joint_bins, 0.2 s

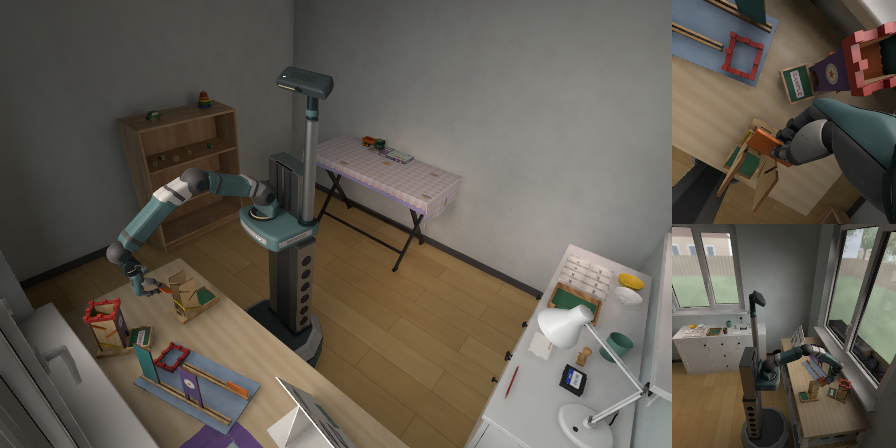R joints -4 56 71 69 2, 573 49 209, -79 -3 -61, 61 1 -79, 0, tips 15 39 125, 23 53 126, 5 55 125. Torso joints 704. Base. Camera 831 1226 1284, -59 -58 -56, -74 67 8

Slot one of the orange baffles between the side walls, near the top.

129 126 135 123 127 0 128 128 128 128 128 128 128 128 128 128 128 128 128
